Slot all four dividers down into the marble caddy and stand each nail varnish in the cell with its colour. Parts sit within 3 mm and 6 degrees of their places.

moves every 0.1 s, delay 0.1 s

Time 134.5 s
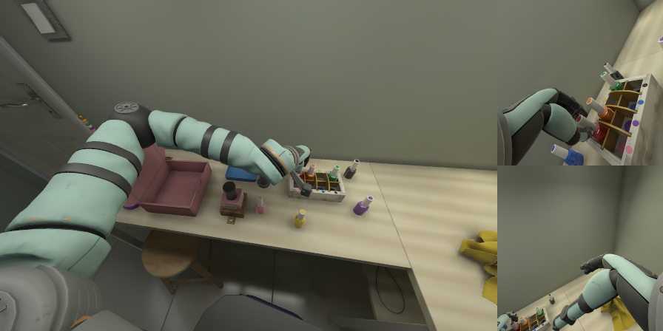C549 R577518267463567565589504546080t513490603i518589604m503590605e625525190 L531597331517596522440528425018t513478604i518446605m503447605e437545319 E519536

hold
hold
hold
L499490499
L499481499
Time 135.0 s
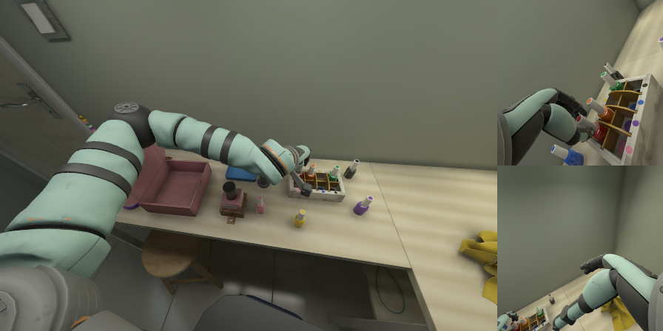C549 R577518267463567565589504546080t513490603i518589604m503590605e625525190 L531595331517596522440528425020t513477604i518444605m503445605e437544319 E519536

L500475498e500482499
L503474496500501499500
L512480490500504499500
L522489483501507499500
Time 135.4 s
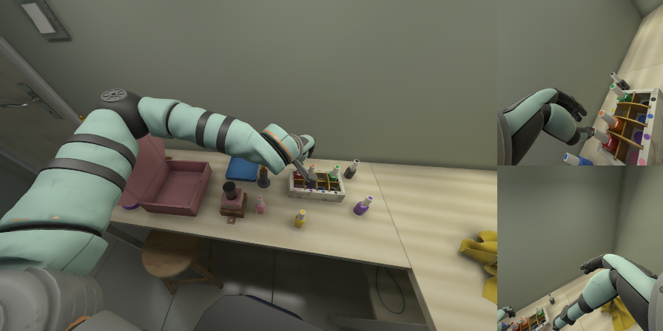C549 R577518267463567565589504546080t513490603i518589604m503590605e625525190 L533586329519596522438529427020t513477604i518444605m503445605e438538319 E519536

L531496477502511499500
L536501473502513498500
L538504471501513498500e532508499
L538505471501513498500e533508497
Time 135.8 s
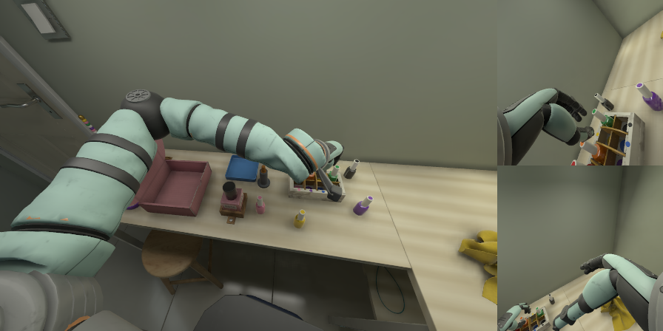C549 R577518267463567565589504546080t513490603i518589604m503590605e625525190 L547586319523595520428531438020t513477604i518444605m503445605e447540319 E519536

L536506473501513497500e530511496
L533506474501512497500
L527506479501510498500
L521506484501508498500
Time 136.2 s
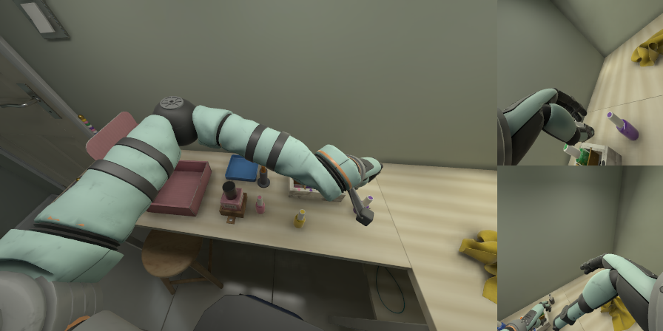C549 R577517266463567565589504546080t513490603i518589604m503590605e624525190 L563589308529594517419534453020t513477604i518444605m503445605e461543317 E519536

L513505488500505498500
L507504492500503499500
L503501497
hold
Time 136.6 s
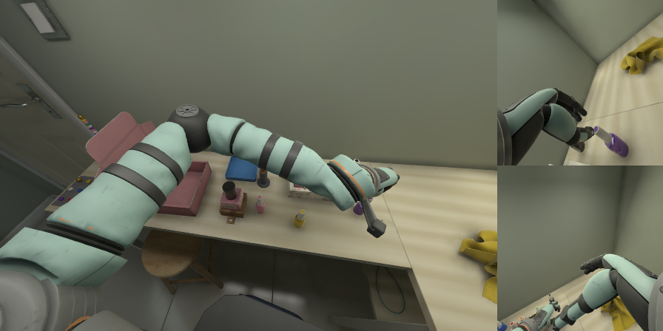C549 R577517267463567565589504546080t513490603i518589604m503590605e624525190 L569591304532594516416535459020t513477604i518444605m503445605e467547316 E519536

L499499499
hold
hold
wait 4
L498505499
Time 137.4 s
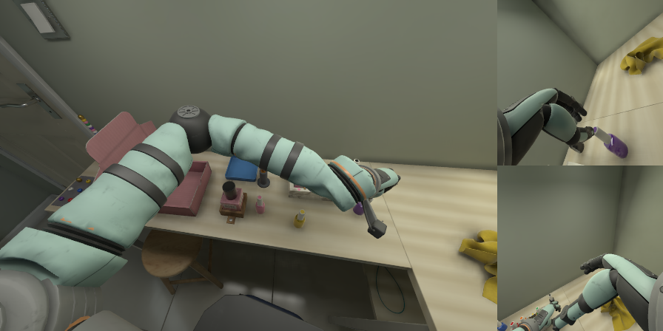C549 R577517267463567565589504546080t513490603i518589604m503590605e624525190 L569592303532593516416535458020t513477604i518444605m503445605e467547316 E519536

L497512499500501500500
L497514499
L498514499e501509499
L499511499
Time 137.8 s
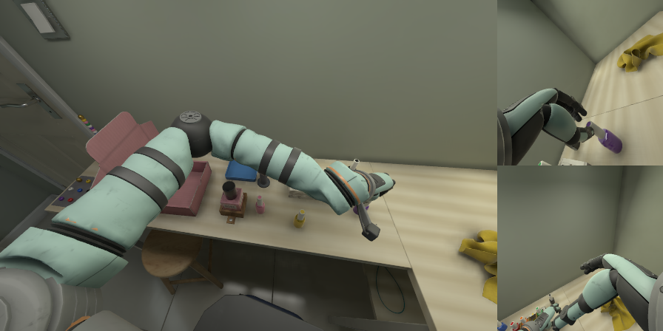C549 R577517267463567565588504546080t513490603i518589604m503590605e624525190 L569597303532594515416535459020t513477604i518444605m503445605e467552316 E519536

L499507499
hold
hold
hold
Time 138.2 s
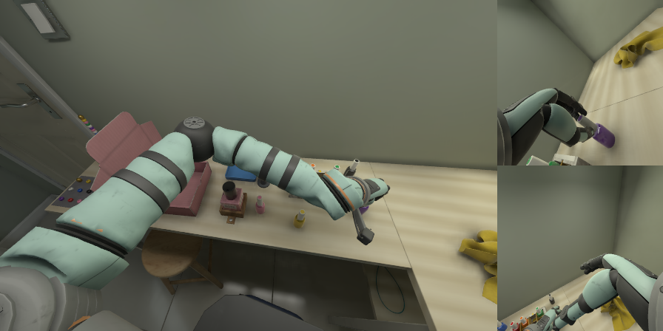C549 R577518267463567565588504546080t513490603i518589604m503590605e624525190 L569600303532594515416535459020t513477604i518444605m503445605e467553315 E519536

Lt500496501i500506500m500504501
hold
Lt500495500i500506500m500505500
Lt500494500i500506500m500506500
Lt500499500i500501500m500506500
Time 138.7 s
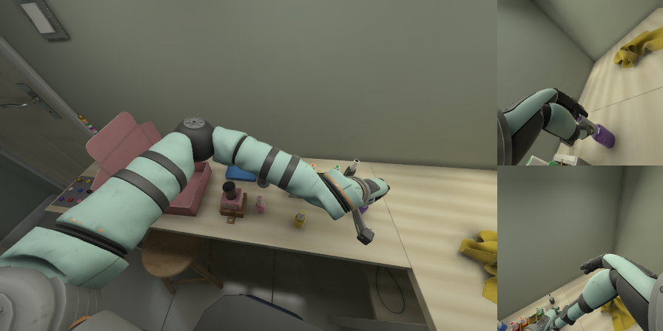C549 R577518267463567565589504546080t513490603i518589604m503590605e624525190 L569600303532594515416535459012t513474605i518449606m503449606e467553315 E519536

Lt500497499i500503499m500501499
Lt500494498i499504498
hold
L499494500m500501499
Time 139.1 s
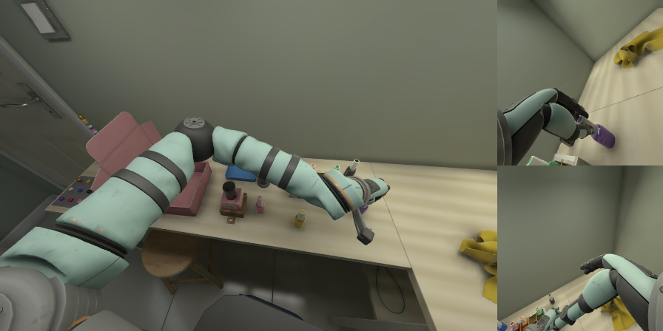C549 R577518267463567565589504546080t513490603i518589604m503590605e624525190 L569600303532594515416535459010t513473605i518451605m503450605e467553315 E519536

L499485500i500503499
L499476502
L500469506
L501467516e497474501
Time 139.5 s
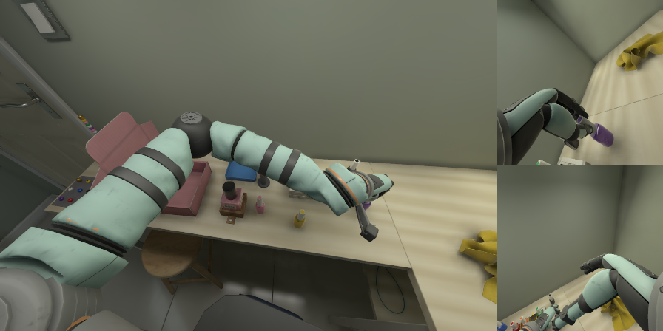C549 R577518267463567565589504546080t513490603i518589604m503590605e624525190 L569593304532594515416535459010t512473605i518451605m503450605e466547316 E519536

L503467529e495472501
L503468539500499501500
L502468542
L497472542499500501500
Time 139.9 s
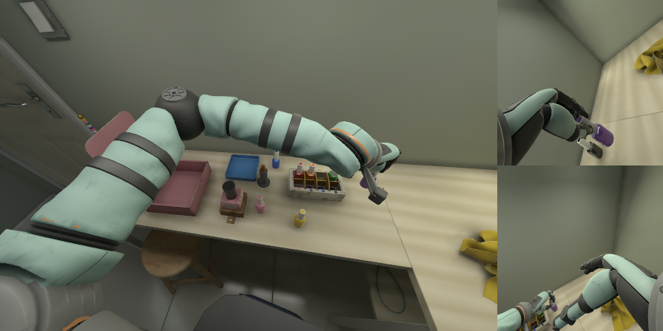C549 R577517266463567565589504546080t513490603i518589604m503590605e624524190 L570579318531594515416534458010t512473605i518451605m503450605e464535316 E519536

L490479542499500502500
L481485535499499502500
L471488522
L462490505500499502500
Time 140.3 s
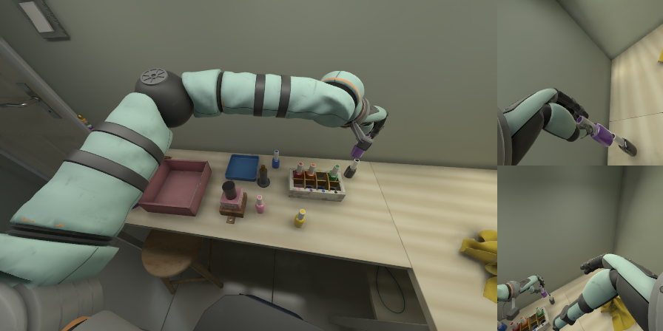C549 R577517266463567565588504546080t513490603i518589604m503590605e624525190 L565571334528595514415531457010t512473605i518451605m503450605e456530317 E519536

L457492488499499502500
L456495477499499502500e463488499
L458498472e465489497
L466505473499500502500
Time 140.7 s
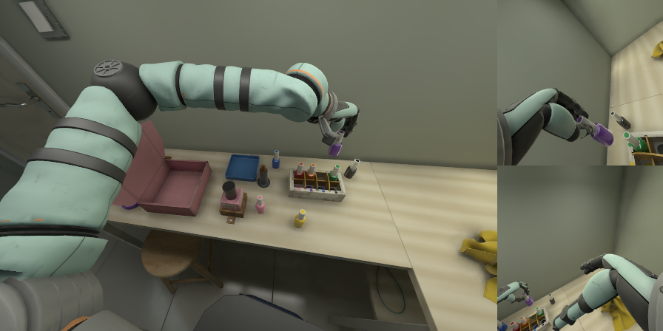C549 R577517266463567565588504546080t513490603i518589604m503590605e625525190 L547569329526596514415529456010t512473605i518451605m503450605e439526316 E519536

L474518478
L483526485
L491528491
L497524496
